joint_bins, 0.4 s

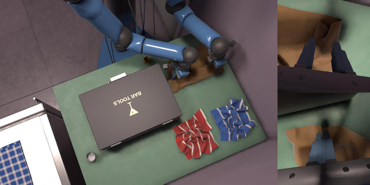R joints -53 19 77 -12 -106 -40, 380 107 25, 6 -25 -97, -100 -1 -6, 2. L joints 12 -4 116 -9 -107 -104, 404 321 73, 6 17 -98, 100 1 6, 35. Torso joints 687. Base. Camera 674 -210 1339, -21 8 -97, 37 93 0

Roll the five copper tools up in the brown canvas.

128 130 132 127 123 126 0 131 127 133 134 123 126 95 128 128 128 128
